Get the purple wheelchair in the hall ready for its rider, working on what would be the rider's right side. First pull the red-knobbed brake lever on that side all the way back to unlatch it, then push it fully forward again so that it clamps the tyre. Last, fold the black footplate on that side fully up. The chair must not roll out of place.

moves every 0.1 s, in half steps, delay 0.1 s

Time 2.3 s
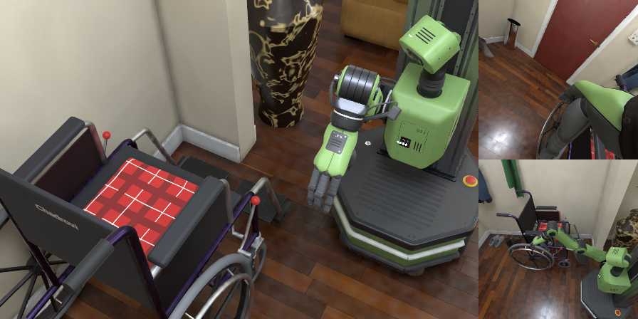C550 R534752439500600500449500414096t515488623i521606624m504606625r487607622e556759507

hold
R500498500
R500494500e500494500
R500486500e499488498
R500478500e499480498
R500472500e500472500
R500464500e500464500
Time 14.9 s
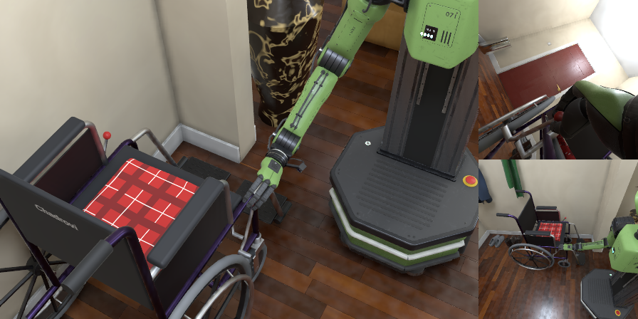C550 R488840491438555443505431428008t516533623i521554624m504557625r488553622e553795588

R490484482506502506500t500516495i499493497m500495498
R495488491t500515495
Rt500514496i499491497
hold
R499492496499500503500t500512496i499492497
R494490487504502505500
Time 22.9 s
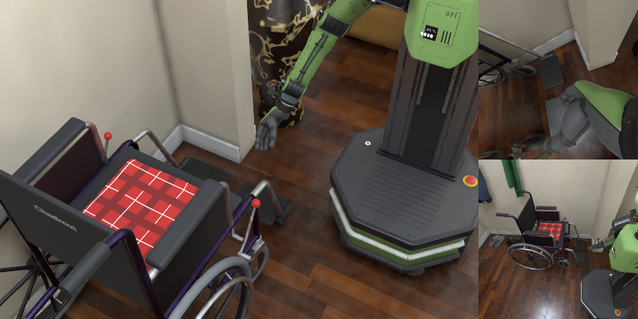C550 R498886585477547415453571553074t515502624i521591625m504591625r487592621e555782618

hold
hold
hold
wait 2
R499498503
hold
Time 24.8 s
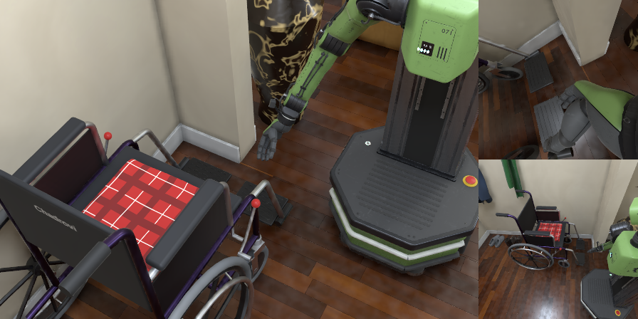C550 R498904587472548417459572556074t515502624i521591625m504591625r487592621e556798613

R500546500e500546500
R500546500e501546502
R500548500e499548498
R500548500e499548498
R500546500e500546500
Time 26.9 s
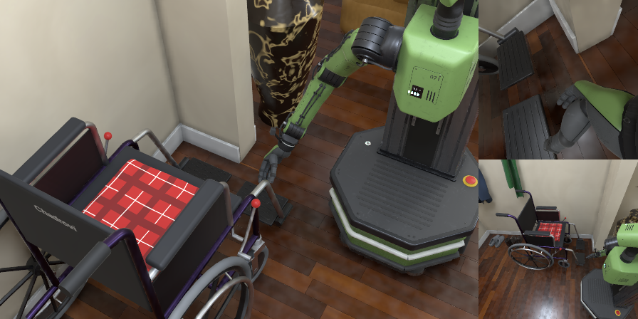C550 R497938587471549417460572556074t515502624i521591625m504591625r487592621e556833615

R472514455500510500500
R472508455
R476502462501504502500
R485494475503500501500
R492484484
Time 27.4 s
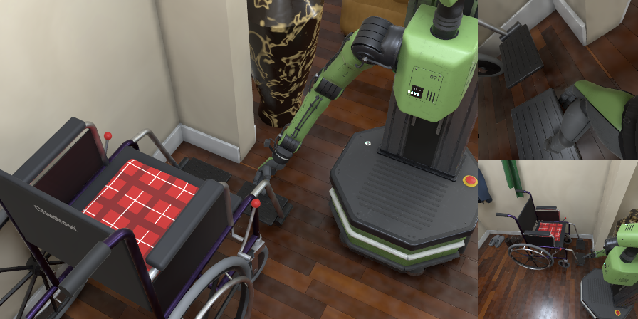C550 R490941576465548420463572559074t515502624i521591625m504591625r487592621e553837606

R497476497503494501500
R496468501503492503500
R496458501503488503500i501499500
R496446501505486503500
R501434497506480504500i502498500
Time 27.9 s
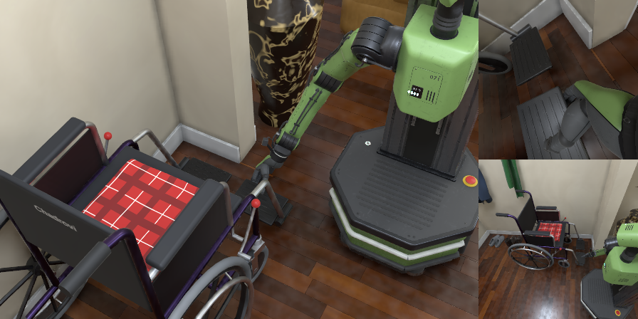C550 R489934575469550419459570559075t515502624i519593625m504591625r487592621e553833613

R504424492506476504500i502497501
R512418485506472504500i503497501
R520414478505468503500i503496501
R533410472504464501500
R541412465504462499500i502495501
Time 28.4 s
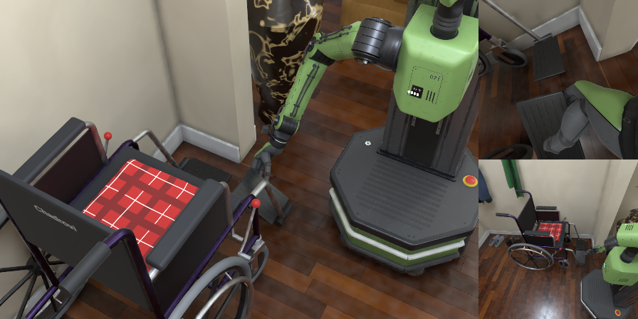C550 R493916573484554417447566553076t515502624i521593625m504591625r487592621e548817629

R545422459503464497500
R547434457503470497500
R549448456503480495500
R549456456501490496500r500498501
R545466457501500496500r500496501
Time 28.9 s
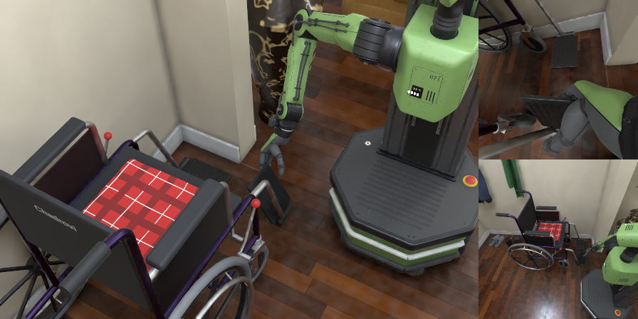C550 R505899564507557418437566541075t515502624i522590626m504593625r487595621e538800636

R539474459499510498500i499500499m501497500
R534480463499516496500i499502499r501494501
R531484466497518497500r501493501
R525490475499516496500i499502500r501492500
R519492481499514498500m500501500r501491500
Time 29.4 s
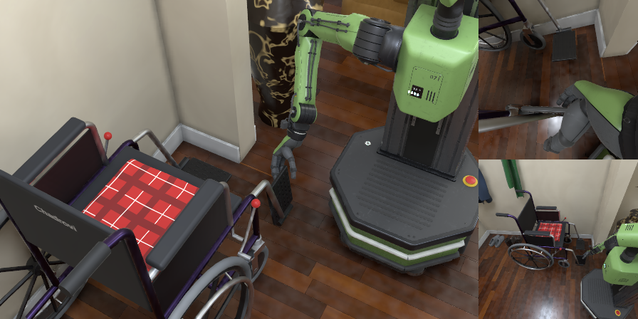C550 R514893555502558418443567547074t515502624i522590625m505591625r487596621e542802637

Rr501491500
R503496495497502499500r500490501
R497498505496490499500r499487501
R492496513498478501500
R486494522498468501500r499487501
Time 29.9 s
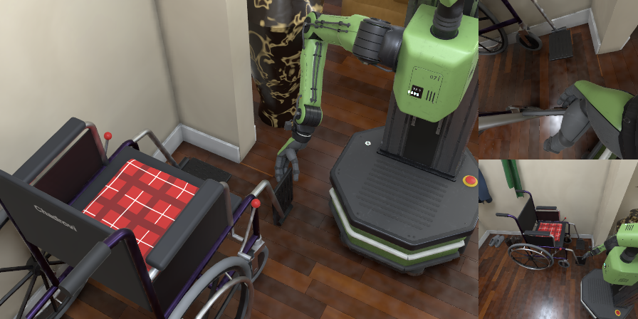C550 R515892554499558418445568549075t515502624i521591625m505591625r488596621e544804637

R485496524499466498500
R489498518499476498500r500499500
Rr500506500
Rr500508500
hold
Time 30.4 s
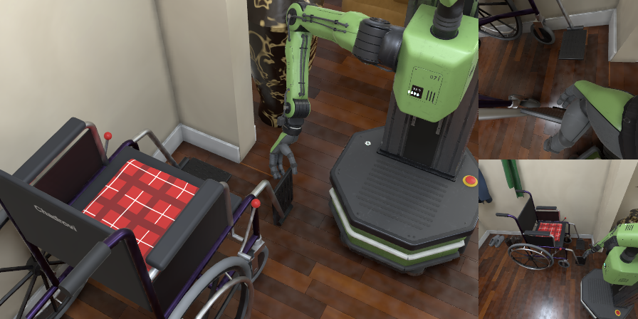C550 R514891558517557420436568535075t515502624i521591625m505591625r487586622e532794636

hold
hold
R500496500
R500486500e498486501
R500472500e502472499
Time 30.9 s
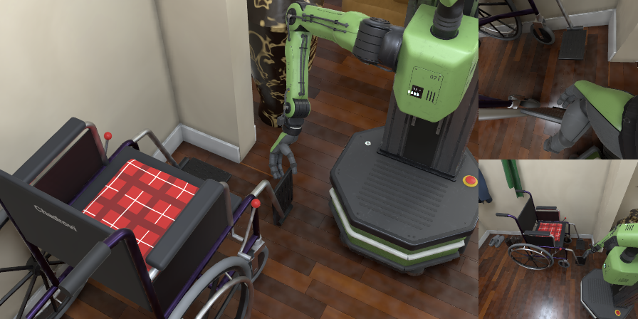C550 R514891558517557420436568535075t515502624i521591625m505591625r487591622e532794636

R500456500e496456499
R500444500e484442495
R501442502e482438496
R501446502e491444497
R501448502e497450499
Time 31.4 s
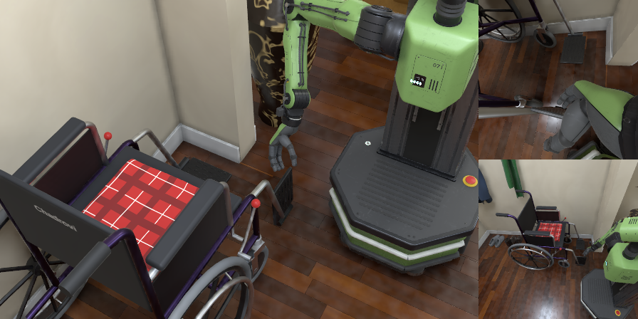C550 R513879558517558420437568536075t515502624i521591625m505591625r487591622e530782635

R501448502e497452499
R501448502e497450499
R501450502e500454500
R501452502e503454501
R501458502e512462504
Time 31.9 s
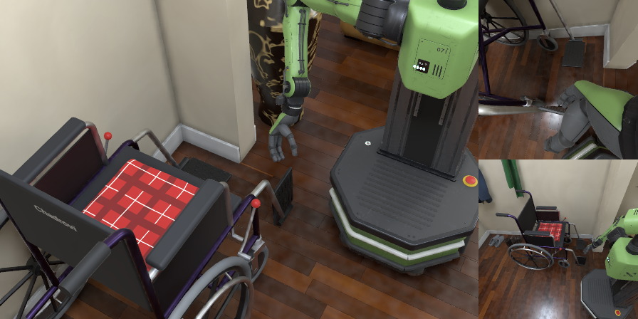C550 R513866558517558420437569536075t515502624i521591625m505591625r487591622e530769635

R501470502e519474506
R501486502e512490504
hold
hold
hold
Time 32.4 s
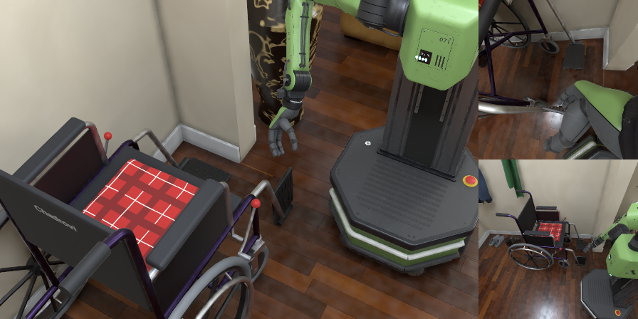C550 R513861558517557420436568535075t515502624i521591625m505591625r487591622e532764636

hold
hold
hold
hold
hold
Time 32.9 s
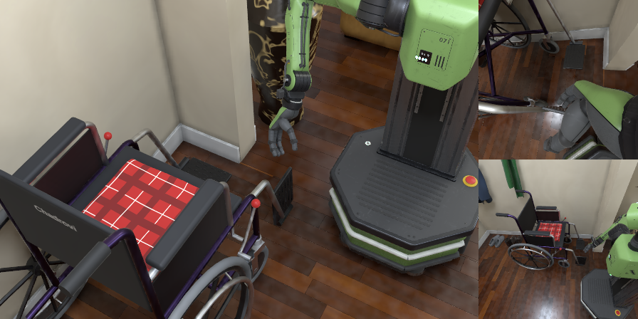C550 R513861558517557420436568535075t515502624i521591625m505591625r487591622e532764636

hold
hold
hold
hold
hold
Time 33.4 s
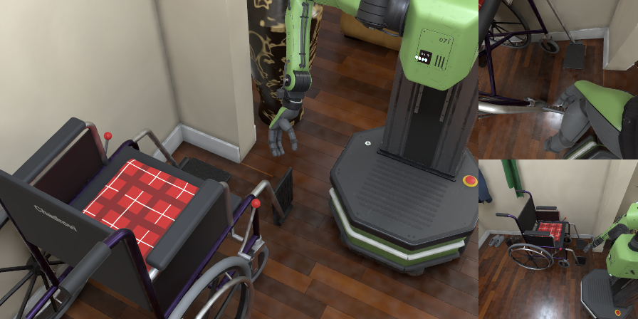C550 R513861558517557420436568535075t515502624i521591625m505591625r487591622e532764636

done
